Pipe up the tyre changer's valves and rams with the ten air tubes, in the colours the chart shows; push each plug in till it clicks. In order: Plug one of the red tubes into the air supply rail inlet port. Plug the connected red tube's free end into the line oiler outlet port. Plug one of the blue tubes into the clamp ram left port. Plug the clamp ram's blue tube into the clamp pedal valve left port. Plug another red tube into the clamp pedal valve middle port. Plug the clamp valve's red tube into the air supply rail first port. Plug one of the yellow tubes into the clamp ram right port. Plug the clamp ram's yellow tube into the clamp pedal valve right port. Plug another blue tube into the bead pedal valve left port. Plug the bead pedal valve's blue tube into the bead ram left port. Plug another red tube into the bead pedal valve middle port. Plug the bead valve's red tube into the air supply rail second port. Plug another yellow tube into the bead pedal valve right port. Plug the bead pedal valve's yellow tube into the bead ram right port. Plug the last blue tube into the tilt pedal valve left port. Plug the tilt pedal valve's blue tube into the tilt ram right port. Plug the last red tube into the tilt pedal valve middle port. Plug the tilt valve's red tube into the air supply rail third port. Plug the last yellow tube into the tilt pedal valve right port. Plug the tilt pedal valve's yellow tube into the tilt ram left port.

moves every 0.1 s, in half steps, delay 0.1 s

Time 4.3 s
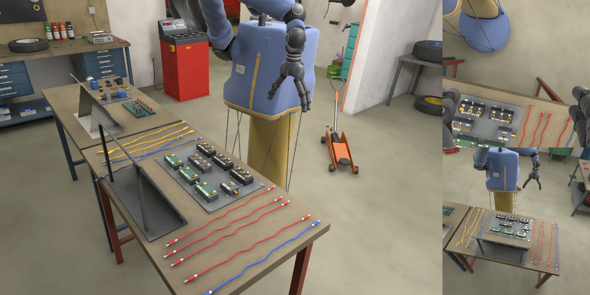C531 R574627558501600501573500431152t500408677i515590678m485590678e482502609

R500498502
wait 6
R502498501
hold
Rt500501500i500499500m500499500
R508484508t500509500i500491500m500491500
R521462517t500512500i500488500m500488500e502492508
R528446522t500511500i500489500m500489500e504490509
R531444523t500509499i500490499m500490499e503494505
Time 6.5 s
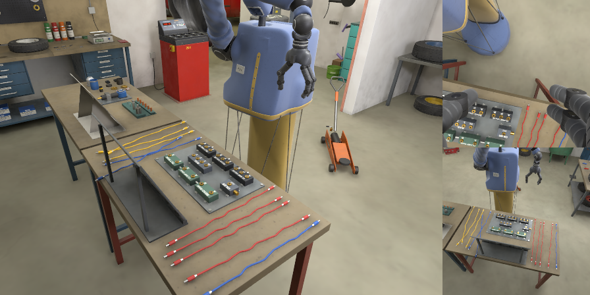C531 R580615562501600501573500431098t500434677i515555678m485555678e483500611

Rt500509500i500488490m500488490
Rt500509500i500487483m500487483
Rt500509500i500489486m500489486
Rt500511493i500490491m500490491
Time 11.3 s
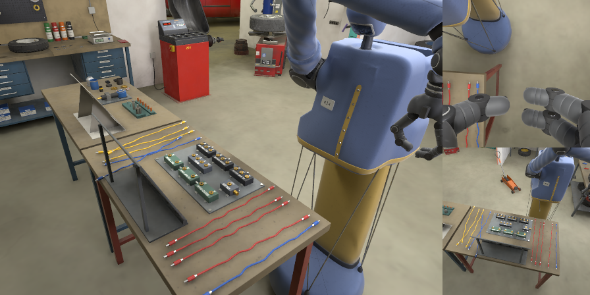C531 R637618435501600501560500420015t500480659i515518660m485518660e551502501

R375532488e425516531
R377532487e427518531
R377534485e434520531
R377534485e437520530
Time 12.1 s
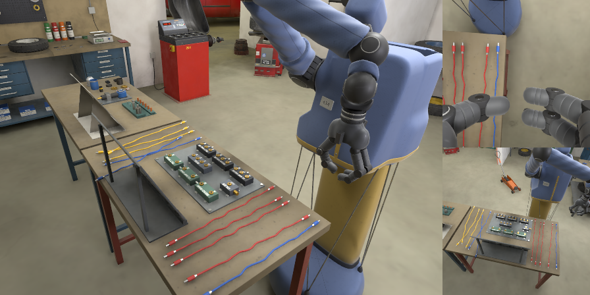C531 R582634429502600501560500420015t500480659i515518660m485518660e521510515

R377534485e454524524
R378536483e457526519
R380538483e460530514
R380540483e464532511
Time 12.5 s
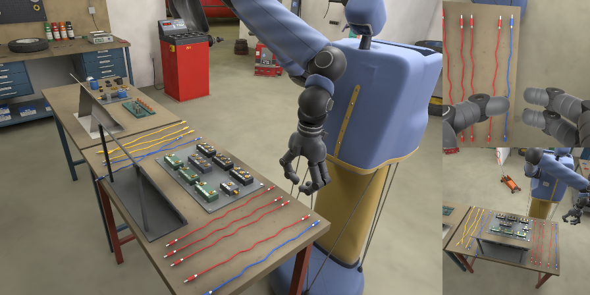C531 R555642426501600501560500420015t500480659i515518660m485518660e511516520

R380544483e465534507
R380546483e467536502
R381548484e469540500
R383550484e470542497
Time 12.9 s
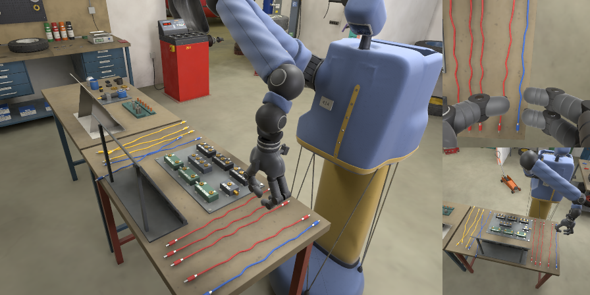C531 R528652422501600501560500420015t500480659i515518660m485518660e503523522

R385550483e473544492
R385552483e474546488
R385552483e476550485
R386552483e479552483
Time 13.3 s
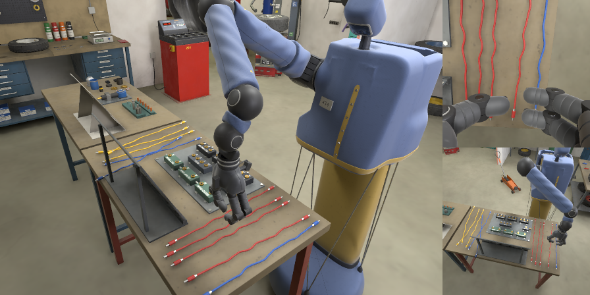C531 R502664419501600501560500420015t500480659i515518660m485518660e497532521

R392548482e471566484
R403542483e468574487
R421536489e474566488
R442526492e477560491
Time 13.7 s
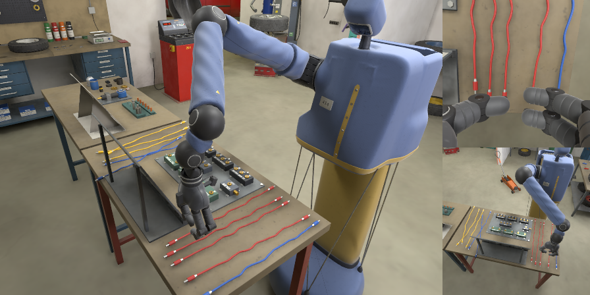C531 R478675416501600501560500420015t500480659i515518660m485518660e491544518

R471510493e484542496
R495500495499500502500
hold
R506496499
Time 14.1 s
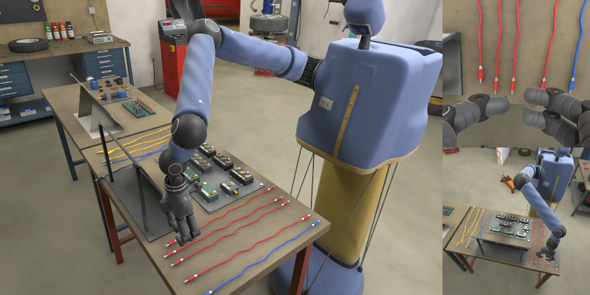C531 R469679415501600500560500420015t500480659i515518660m485518660e488552518

hold
hold
R503498497
hold
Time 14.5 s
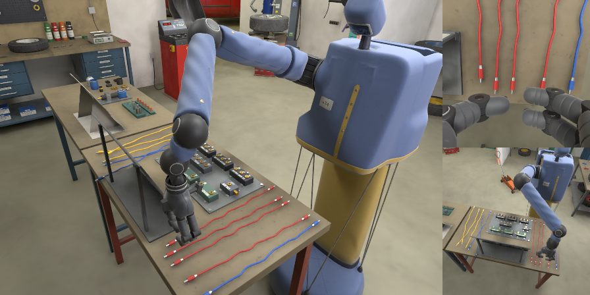C531 R470679415500600500560500420015t500480659i515518660m485518660e488552518

R505496497
hold
hold
hold
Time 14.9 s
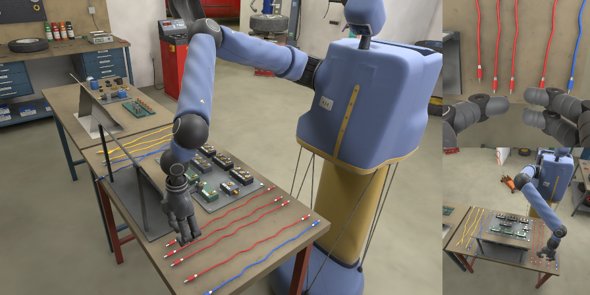C531 R470679415500600500560500420015t500480659i515518660m485518660e488552518

R506530507
R510564514
R511586520500502500500
R511586518e483552498
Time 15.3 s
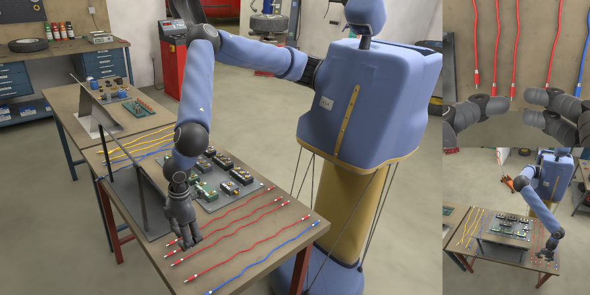C531 R471688417500600500559500420015t500480659i515518660m485518660e486556518

R512578514
R509562510
R505546505
R503538503
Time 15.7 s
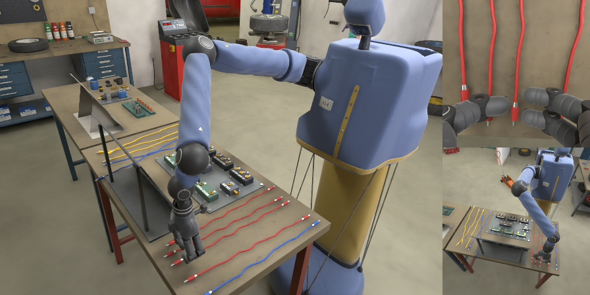C531 R472704420500600500559500419015t500480659i515518660m485518660e483565518

R502528501
R504520501
R504508499
hold
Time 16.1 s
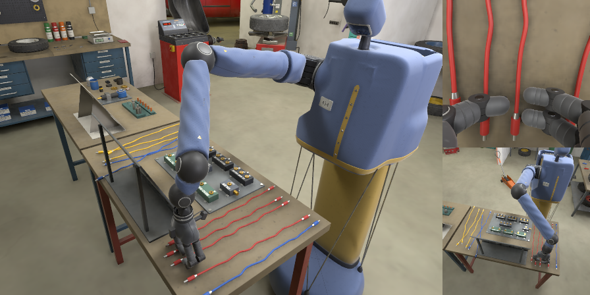C531 R472710420500600500559500419015t500480659i515518660m485518660e482570517

R502498500
hold
Rt500505500i500496500m500496500
Rt500506500i500495500m500495500
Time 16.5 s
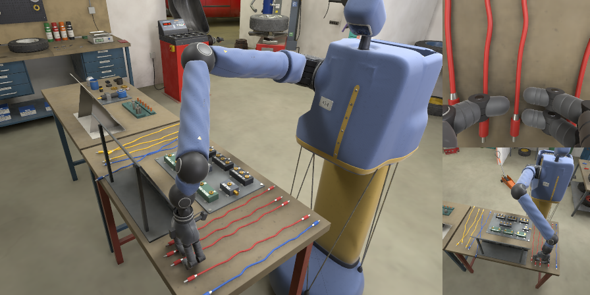C531 R473711420500600500559500419015t500480659i515518660m485518660e482571517

hold
Rt500504500i500495500m500495500
Rt500503500i500495500m500495500
Rt500504500i500495500m500495500
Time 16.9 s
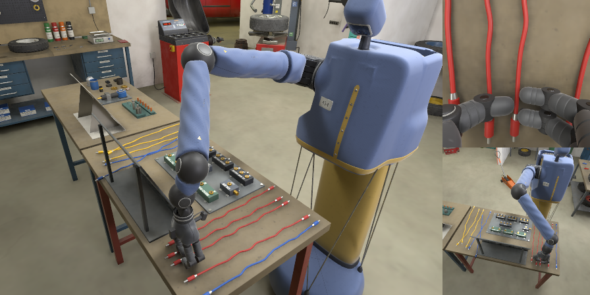C531 R472711420500600500559500419004t500486659i515512660m485512660e482571517

Rt500504500i500495500m500495500
Rt500504500i500495500m500501500
Rt500500499i500494500m500501500
Ri500494499
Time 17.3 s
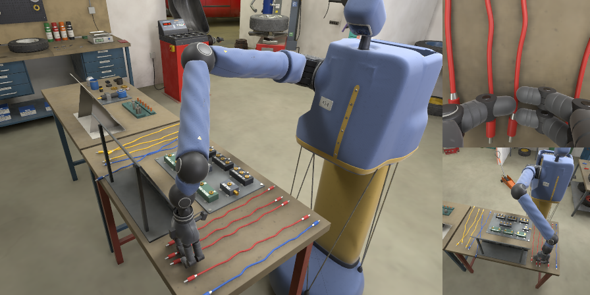C531 R473710420500600500559500419000t500488660i515509661m485511661e482571517

Rt500504497i500497497m500496498
hold
hold
hold
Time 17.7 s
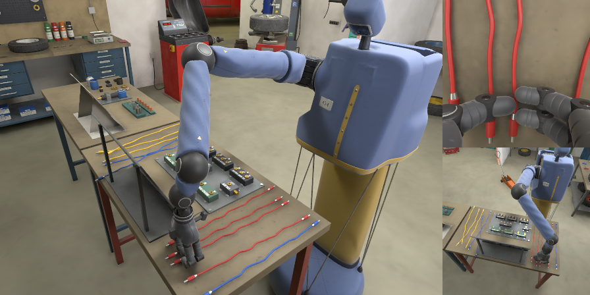C531 R472711420500600500559500419000t500488659i515508661m485510660e482571517

hold
hold
hold
R502496500
R502492500
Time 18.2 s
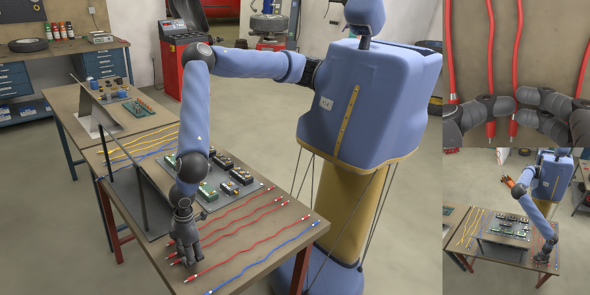C531 R473711420500600500559500419000t500488659i515508660m485510660e482571517

R504482499
R504472501t500505497i500496498e506482499
R502456501m500496498e506474500
R502446500t500506497
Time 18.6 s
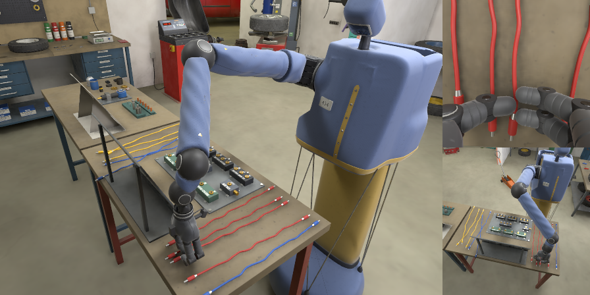C531 R473707420500600500559500419000t500488659i515508660m485510660e483568518

R504462499i500495498m500495498
Rt500506496i500495497
Rt500505497m500496498
Rt500504498i500496498m500497499
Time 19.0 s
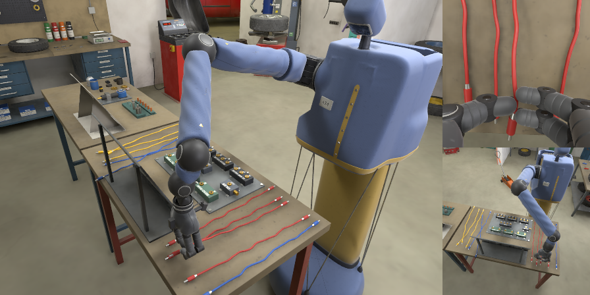C531 R473701420500600500559500419000t500489659i515509661m485509660e483564519

hold
R502496501
Rt500504497m500497498
Rt500505497m500496498
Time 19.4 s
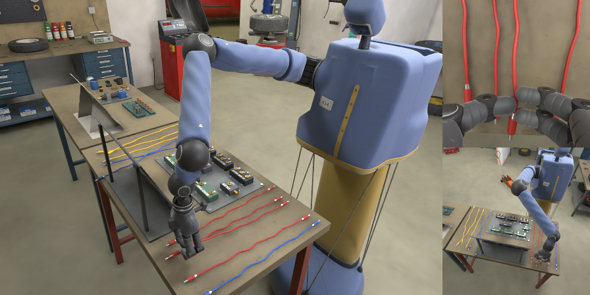C531 R472701420500600500559500419000t500488660i515509661m485510661e483564519

Ri500495497
Rt500506496
R504492499i500494497m500495498
R508464500497502497500
